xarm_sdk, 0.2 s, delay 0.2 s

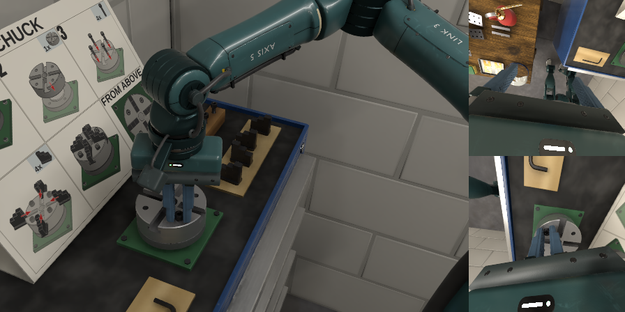R 469 -129 78, 0 0 -100, 92 38 0, 12. L 435 259 286, 0 0 -100, 0 -100 0, 110. Base. Camera 245 275 552, 27 -73 -63, -92 -38 6
right.set_servo_cartesian([469.1, -128.8, 77.7, 179.9, 0.0, 112.5])
right.set_gripper_position(92)
left.set_servo_cartesian([434.8, 259.0, 285.8, -180.0, -0.1, 0.0])
left.set_gripper_position(850)
base.move(0.0, 0.0, 0.0)

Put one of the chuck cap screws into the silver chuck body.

right.set_servo_cartesian([469.2, -128.7, 76.8, 179.9, 0.0, 79.2])
right.set_gripper_position(210)
left.set_servo_cartesian([435.1, 259.0, 285.5, -180.0, 0.0, 0.0])
